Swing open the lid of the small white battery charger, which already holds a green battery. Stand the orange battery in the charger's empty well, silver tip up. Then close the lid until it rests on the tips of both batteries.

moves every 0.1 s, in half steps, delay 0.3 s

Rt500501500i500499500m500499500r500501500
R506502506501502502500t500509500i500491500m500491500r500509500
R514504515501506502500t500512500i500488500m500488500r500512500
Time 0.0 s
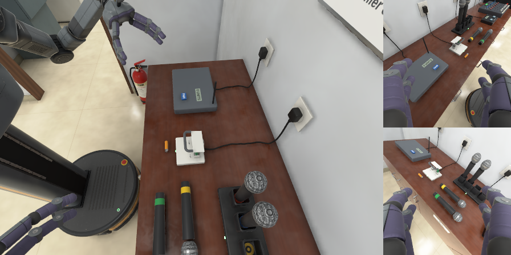C558 R445599251566557549572472437151t522413676i522587676m478587676r478413676e318627222 L452600402556561443428502431151t522588676i522412676m478412676r478588676e335629447

R531510528501512506500t500511500i500489500m500489500r500511500
R550516542503516510500t500507499i500490499m500490499r500510499
R568520548502520511500t500505500i500491500m500491500r500509500
R581522550502522511500t500505500i500496500m500496500r500504500
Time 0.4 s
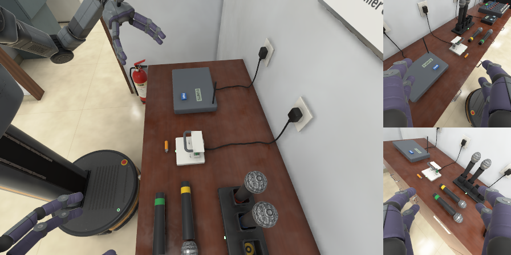C558 R448600253567557547570473434135t522423676i522577676m478577676r478423676e319627221 L452600402556561444428502431151t522588676i522412676m478412676r478588676e335629447

R580522557503522510500t500500501i500499500m500499500r500501500 L500500500
R572520567504522511500t500505502i500485501m500485501r500515501e597462452
R557520573503522510500t500501500i500498500m500498500r500502500e599462463
R543518577503520510500t500504499i500495500m500495500r500505500e594462470
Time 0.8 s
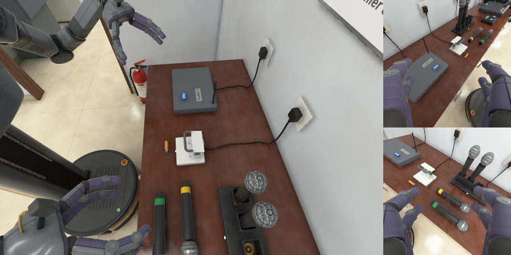C558 R463605264568563538561480423119t522430676i522568676m478568676r478432676e331621210 L452600402556561444428502431151t522588676i522412676m478412676r478588676e335629447

R530518575503518510500i500506499m500506499r500494499e591454474
R521520567502518508500t500501499e583480500
R514522564502518508500e573532538
R514522571505518509500e577552559
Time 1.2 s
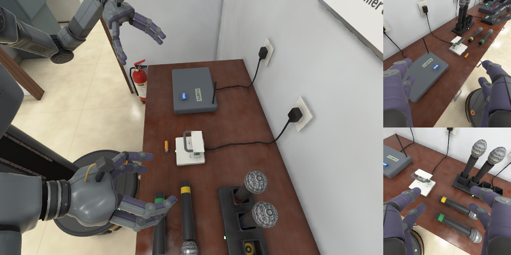C558 R476610282568568528548487413109t522434676i522562676m478562676r478438676e358609199 L452600403556561444428502431151t522588676i522412676m478412676r478588676e335629447

R515526581504522511500e587548569
R520534586503524512500e589544580
R530536582504522511500e579538586
R534538577504520511500e573522577
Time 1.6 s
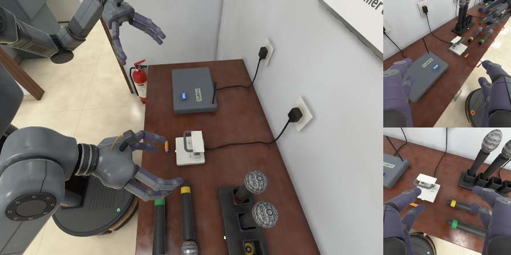C558 R479616297566573519534493406113t522433676i522566676m478566676r478434676e376618211 L452600402556561444428502431151t522588676i522412676m478412676r478588676e335629447

R538538573503518510500e575492556
R541538569502516508500e576470539
R541536562502516508500e569464534
R535530551504514507500e554470533
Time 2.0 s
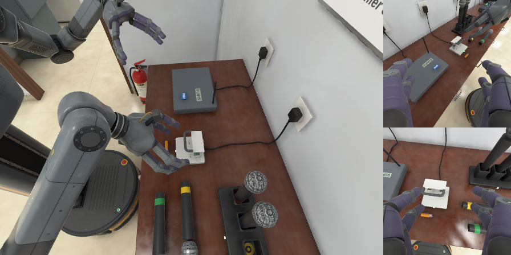C558 R487625314562578510519497402113t522433676i522566676m478566676r478434676e394622228 L452600403556561444428502431151t522588676i522412676m478412676r478588676e335629447

R523520535503508505500e534480522
R513512518502504503500e518490510
Re505496501
R500500500
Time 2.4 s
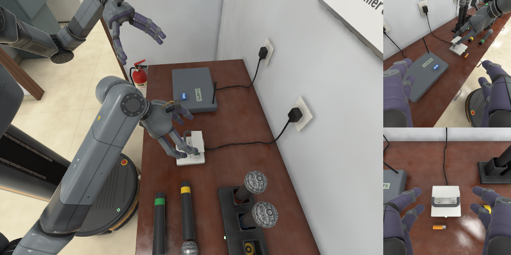C558 R494631325559581504509499400113t522433676i522566676m478566676r478434676e405616234 L452600403556561444428502431151t522588676i522412676m478412676r478588676e335629447

hold
hold
R503510498t500503500i500499500m500499500r500501500e500496493
R506522499t500507501i500493501m500493501r500507501e501490486
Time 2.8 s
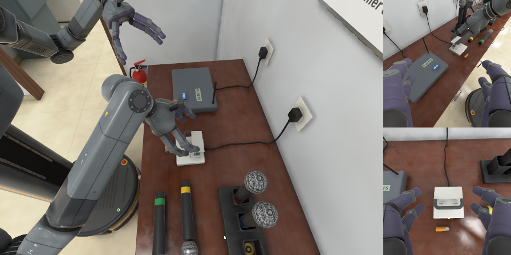C558 R495632327558581504507500400113t522433676i522566676m478566676r478434676e408614236 L452600402556561443428502431151t522588676i522412676m478412676r478588676e335629447

R510538497t500504500i500496500m500496500r500504500e500488484
R513548495t500503500i500496500m500496500r500504500
R510542497t500506500i500491500m500491500r500509500
R506528499t500498500i500498500m500499500r500502500
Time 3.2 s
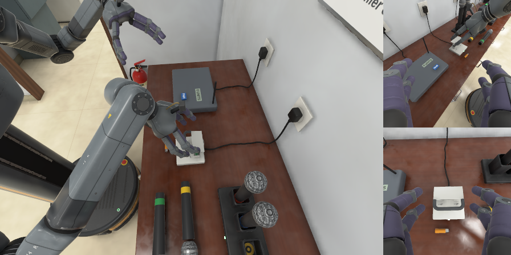C558 R496636327558581504508500400106t522438676i522563676m478563676r478437676e408613235 L452600403556561443428502431151t522588676i522412676m478412676r478588676e335629447

R503512501t500498500i500502500m500502500r500498500
R500504500
hold
hold
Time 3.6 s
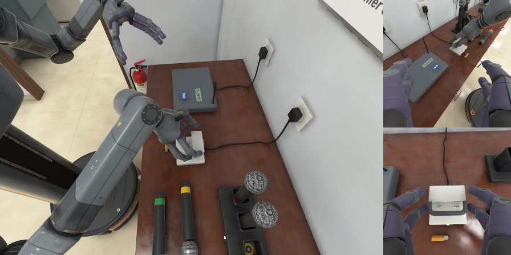C558 R498644326558581504508500400098t522440676i522557676m478558676r478443676e407614233 L452600402556561443428502431151t522588676i522412676m478412676r478588676e335629447

Rt500506500i500496500m500496500r500504500
R503498501t500512500i500489500m500489500r500511500
Rt500504500i500495500m500495500r500505500
hold
R502498499t500503500i500496500m500496500r500504500
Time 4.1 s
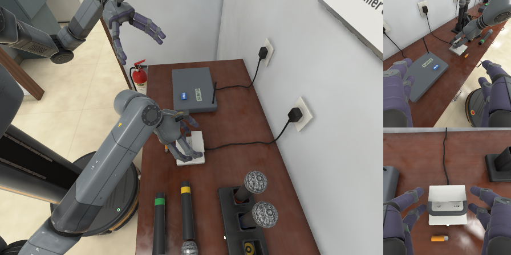C558 R498644326558581504508500400102t522440676i522560676m478560676r478440676e407614233 L452600402556561443428502431151t522588676i522412676m478412676r478588676e335629447

R502496499t500499500i500493500m500493500r500507500
R502492499i500497500m500497500r500503500
R500486500t500500499
R503474501t500506499i500494499m500494499r500506499
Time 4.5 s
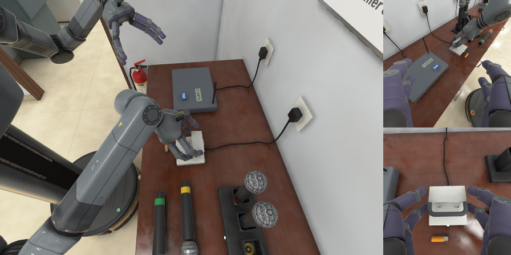C558 R498644326558581504508500400087t522447676i522553676m478553676r478447676e407614234 L452600402556561443428502431151t522588676i522412676m478412676r478588676e335629447

R508464502t500511500i500488499m500487499r500512499
R517460502t500512500i500484498m500483498r500516498
R526460501t500499500i500505500m500504500r500495500
R533466501t500495500i500510501m500511501r500490501
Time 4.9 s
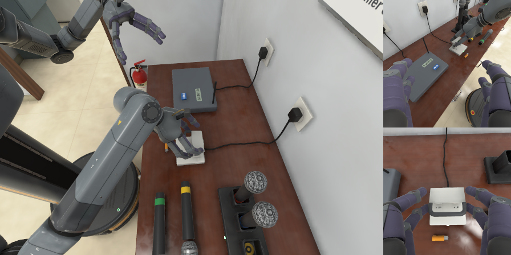C558 R499639326558581504508500400079t522449675i522547676m478548676r478452676e409612234 L452600402556561443428502431151t522588676i522412676m478412676r478588676e335629447

R537472504m500513501
R537480504
R533488501m500501500
R523492500
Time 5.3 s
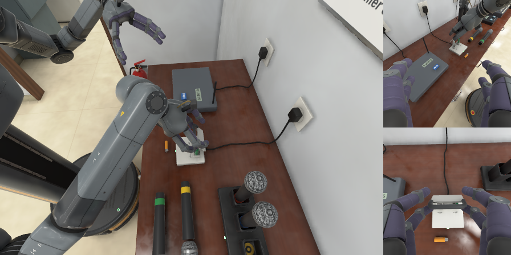C558 R505631327558581504508500400077t522451676i522547676m478548676r478453676e414608238 L452600402556561444428502431151t522588676i522412676m478412676r478588676e335629447

R512496500m500499500
R497496499e497506502
R483494498m500499500
R466488497
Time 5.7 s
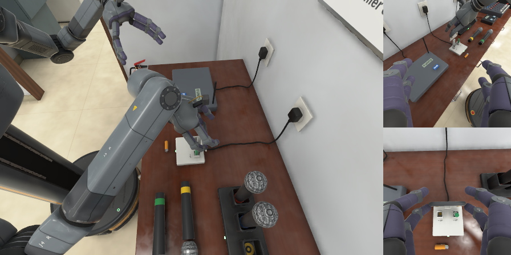C558 R512629327558581504508500400080t522450676i522549676m478551676r478450676e416607240 L452600403556561444428502431151t522588676i522412676m478412676r478588676e335629447

R456484496
R463488496
R476492498
R488496500
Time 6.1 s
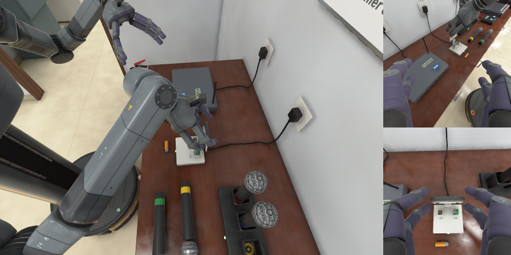C558 R507627327558581504508500400080t522450676i522549676m478550676r478450676e414608238 L452600403556561443428502431151t522588676i522412676m478412676r478588676e335629447

hold
hold
hold
R497500499504504502500t500504500i500496500m500496500r500504500
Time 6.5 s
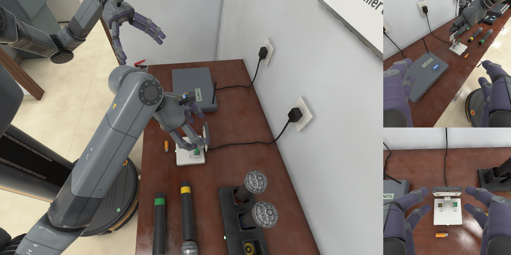C558 R502625326558581504508500400080t522450676i522549676m478550676r478450676e413608236 L452600402556561443428502431151t522588676i522412676m478412676r478588676e335629447

R494502501506506506500t500512500i500488500m500488500r500512500
R487504501509510511500t500512500i500488500m500488500r500512500
R483504498514516515500t500512500i500488500m500488500r500512500e503500505
R478506499517518520500t500512500i500488500m500488500r500512500e506492499
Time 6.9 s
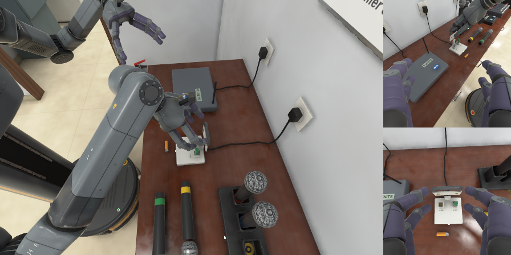C558 R501626326557582505505502400071t522455676i522545676m478546676r478454676e413608237 L452600402556561443428502431151t522588676i522412676m478412676r478588676e335629447

R478506499518520522500t500512500i500488500m500488500r500512500e503496501
R478506499518520522500t500512500i500488500m500488500r500512500
R477506500518520522500t500510500i500489500m500488500r500511500
R476506498518520522500t500507498i500489497m500489497r500511497
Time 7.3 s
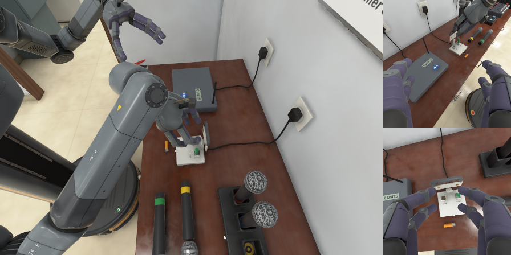C558 R496627326545589508490514401040t522471676i522530676m478531676r478470676e414608237 L452600402556561443428502431151t522588676i522412676m478412676r478588676e335629447

R477506500518520522500t500502500i500497500m500497500r500503500
R477506500519520521500t500505498i500492497m500492497r500508497
R476508498518520522500t500513496i500482493m500482493r500518493
R477508497518520522500t500501500i500497499m500497499r500504499
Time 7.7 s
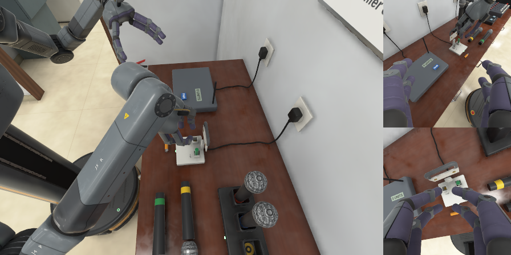C558 R491629327532594515472524407018t522481675i522518675m478519675r478481675e412611239 L452600403556561443428502431151t522588676i522412676m478412676r478588676e335629447

R477508500518520522500t500495502i500507503m500507503r500493503
R477508500518520522500
R476510498518520522500t500496502
R477510497519520521500m500502501r500498501e477528504
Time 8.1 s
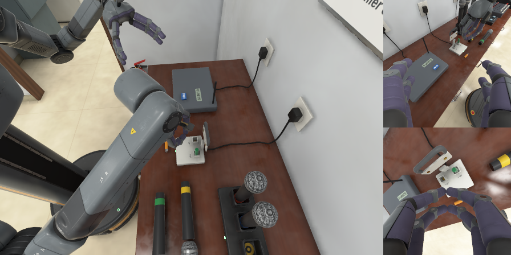C558 R485630327519595524453531417009t522485674i522512673m478513673r478487673e409615239 L452600402556561443428502431151t522588676i522412676m478412676r478588676e335629447

R478510499519520521500
R478512499518520522500
R480512498518520522500
R480514498518520522500
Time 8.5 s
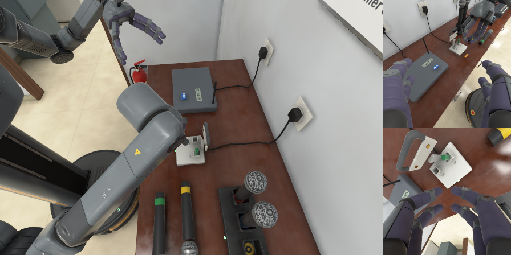C558 R479633327508593536436533430019t522481676i522519676m478519676r478481676e404621240 L452600402556561443428502431151t522588676i522412676m478412676r478588676e335629447

R483514498518520522500
R485514497519520521500
R483516498519520521500
R484520500518518522500
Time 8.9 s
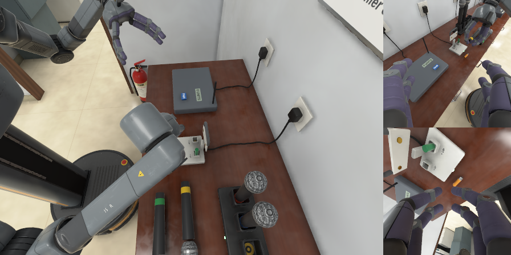C558 R475635327499588548421529446019t522481676i522519676m478519676r478481676e399626240 L452600402556561443428502431151t522588676i522412676m478412676r478588676e335629447

R487522498518518522500e465528511
R492526498519520521500
R495530499519520521500
R499534498518520522500
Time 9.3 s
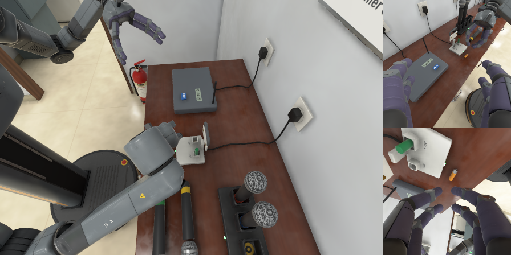C558 R471639327494580559411522461019t522481676i522519676m478519676r478481676e393630240 L452600402556561443428502431151t522588676i522412676m478412676r478588676e335629447

R503536498518520522500
R503536498517520520500
R502532499515516517500
R503522498512512512500
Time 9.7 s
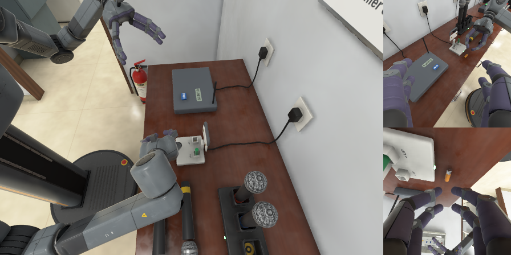C558 R471646327491568573402509480019t522481676i522519676m478519676r478481676e383637243 L452600402556561443428502431151t522588676i522412676m478412676r478588676e335629447

R502514499507508508500
hold
hold
hold
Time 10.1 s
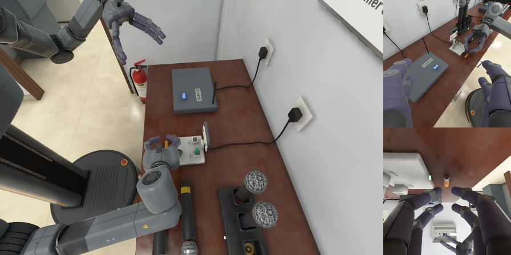C558 R471651327492560579401500490019t522481676i522519676m478519676r478481676e379640245 L452600402556561443428502431151t522588676i522412676m478412676r478588676e335629447

R499504503
R499508505
R498512508500502500500
R499516510
R498520508e493506511
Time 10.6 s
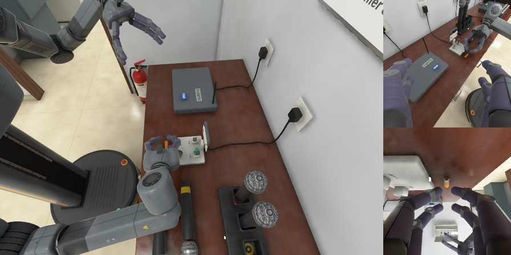C558 R471652327492560579400500490019t522481676i522519676m478519676r478481676e378640245 L452600402556561443428502431151t522588676i522412676m478412676r478588676e335629447

R499522503
R501518502
R500512500
hold
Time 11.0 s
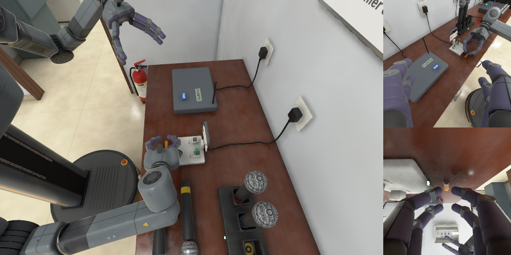C558 R471656329493560580400500491019t522481676i522519676m478519676r478481676e377641247 L452600402556561443428502431151t522588676i522412676m478412676r478588676e335629447

R500504500
R500504500
hold
hold
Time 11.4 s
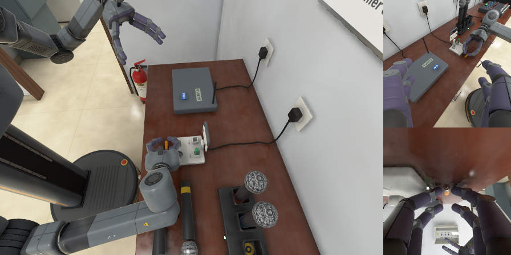C558 R471658329493560580400500491019t522481676i522519676m478519676r478481676e377641247 L452600402556561443428502431151t522588676i522412676m478412676r478588676e335629447

Rt500506500i500496501m500495500r500505500
hold
Rt500506500i500495500m500495500r500505500
Rt500506500i500494500m500495500r500505500
Rt500501500i500493500m500495500r500505500
Ri500498499m500495500r500505500
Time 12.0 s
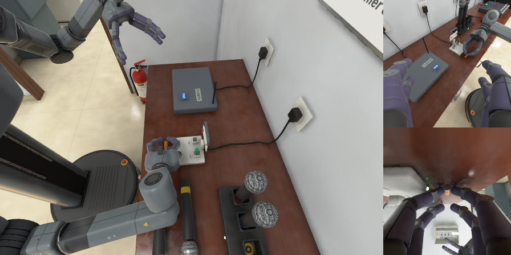C558 R471658329493560580400500491012t522486676i522517677m478515676r478486676e377641247 L452600402556560443428502431151t522588676i522412676m478412676r478588676e335629447

Rm500495500r500505500
Rt500503499i500495499m500499500r500501500
Rt500506498i500490498m500496498r500504498
Rt500507498i500489497m500494497r500506497
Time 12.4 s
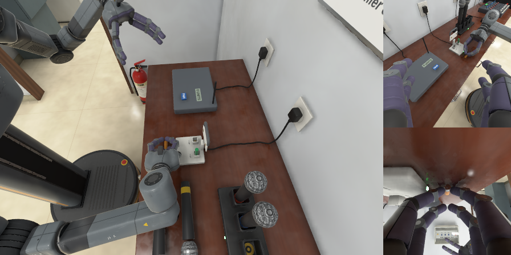C558 R471658329493560580400500491011t522487677i522516677m478510676r478490676e377641247 L452600402556560443428502431151t522588676i522412676m478412676r478588676e335629447

Ri500489496
Ri500489496
hold
hold
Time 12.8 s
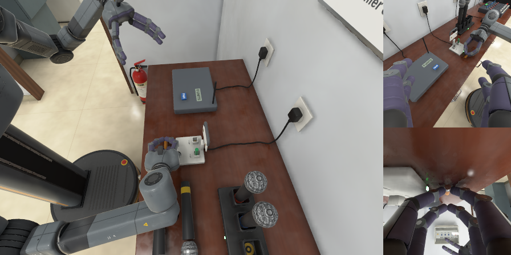C558 R471658329493560580400500491008t522488676i522516677m478508675r478492675e377641247 L452600402556560443428502431151t522588676i522412676m478412676r478588676e335629447

Rt500510495i500482493m500489494r500512494
R500502500t500517492i500474488m500480490r500520490
R500498500498498497500t500519490i500469485m500476487r500524487
R500492500497496495500r500524487
R498476501494490490500t500517492i500473487m500480489r500520489
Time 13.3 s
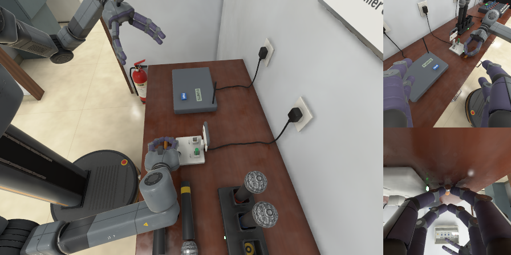C558 R471658329493560580400500491007t522489676i522515677m478507675r478493675e377641247 L452600402556560443428502431151t522588676i522412676m478412676r478588676e335629447

R497462502491486484500t500511495i500481492m500487494r500512494
R499460503486482480500t500509497i500484494m500491496r500509496
R501466502485478479500
R504472502484476477500
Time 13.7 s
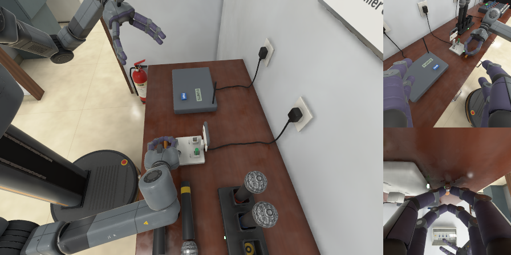C558 R471654329492564577401506486006t522489676i522514677m478507674r478494675e379639245 L452600402556561443428502431151t522588676i522412676m478412676r478588676e335629447

R505480501484478477500t500510496i500485494m500490496e529484494
R505484501486478476500e526486496
R506486503486476476500e526482494
R506488503484476477500e526480494
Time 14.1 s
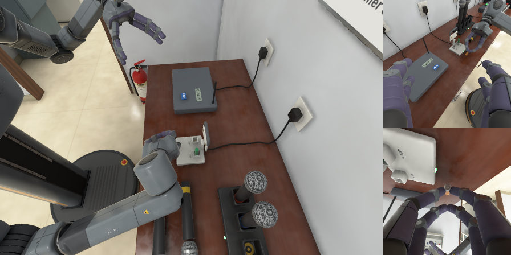C558 R471648329492574567407519468007t522488677i522514677m478507675r478493675e387635243 L452600402556561443428502431151t522588676i522412676m478412676r478588676e335629447

R506490503484478477500
R506492503484478477500
R506492503484478477500
R506494503486478476500
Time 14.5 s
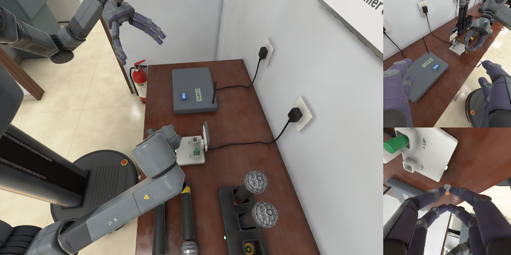C558 R473645330495581558418529452007t522488677i522514677m478507675r478493675e391632242 L452600402556561444428502431151t522588676i522412676m478412676r478588676e335629447

R506494503486478476500
R506494503484478477500
R506496503484478477500
R506496503486478476500
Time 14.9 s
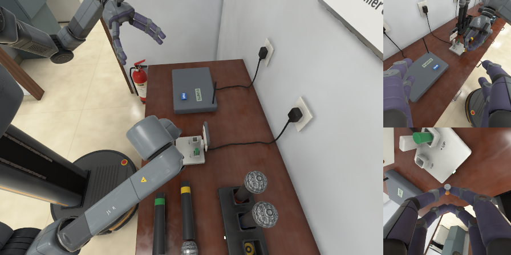C558 R474644330502588547436537433007t522488677i522514677m478507675r478493675e396627239 L452600403556561443428502431151t522588676i522412676m478412676r478588676e335629447

R508494502486478476500t500511495i500483493m500489495r500511495
R508496502484478477500i500485494m500490496r500510496
R506498503484478477500t500510496e510492497
R508496502486478476500
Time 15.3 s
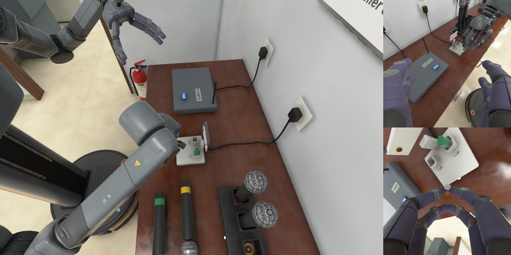C558 R476643330512592537456538419007t522488677i522514677m478507675r478493675e400623237 L452600403556561443428502431151t522588676i522412676m478412676r478588676e335629447

R509496504487478478500
R511498503484478477500t500511495i500483493m500489495r500512495
R511500503484478477500t501510495i500485493m500490495r500510495
R513500502484478477500
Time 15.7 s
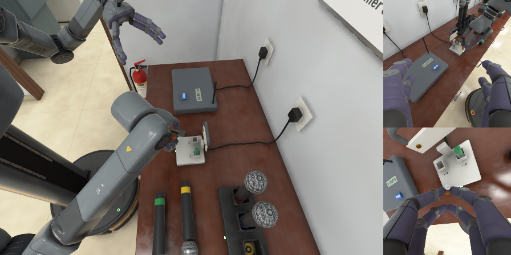C558 R479643331523593529478534409007t522488677i522514677m478507675r478493675e401621235 L452600403556561443428502431151t522588676i522412676m478412676r478588676e335629447

R513500502486478476500t500512495i500482493m500487494r500513494
R515502503486478476500t500510496i500485495m500490496r500510496
R520504502484478477500t500512495i500482493m500487494r500513494
R525506504484476477500t500510495i500484493m500490495r500510495
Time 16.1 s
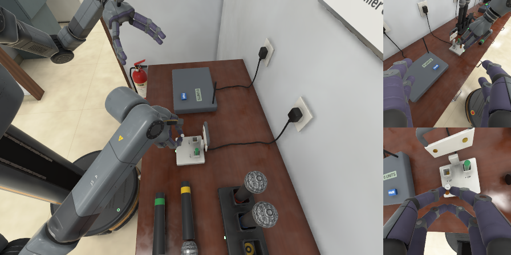C558 R482643331535591522499524403007t522489676i522514676m478507675r478493675e403618233 L452600403556561443428502431151t522588676i522412676m478412676r478588676e335629447

R530510503486478476500t500512495i500482492m500487494r500513494
R533512501487480478500t500514494i500479491m500485493r500515493
R532510502489482481500t500516493i500477489m500482491r500518491
R524508502492486486500t500514494i500480491m500485493r500515493e497500499
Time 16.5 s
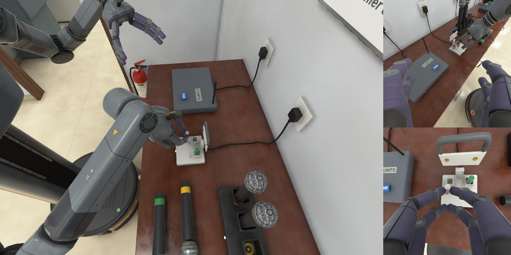C558 R487643332546587519518512402007t522489676i522514677m478507675r478493675e404616231 L452600402556561443428502431151t522588676i522412676m478412676r478588676e335629447

R514506501495490491500t500512495i500482492m500487494r500513494
R504502500497496495500t500510496i500485494m500490496r500510496
R500500500
hold
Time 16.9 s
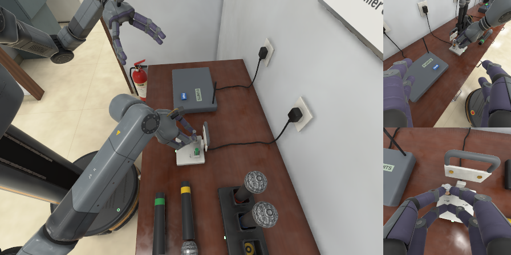C558 R494646332556581519533499406006t522489676i522514677m478507675r478493675e404615230 L452600402556561443428502431151t522588676i522412676m478412676r478588676e335629447

hold
hold
R499502498498500501500t500507497i500489495m500488494r500512494
R499506498497500502500t500509496i500486494m500485493r500515493
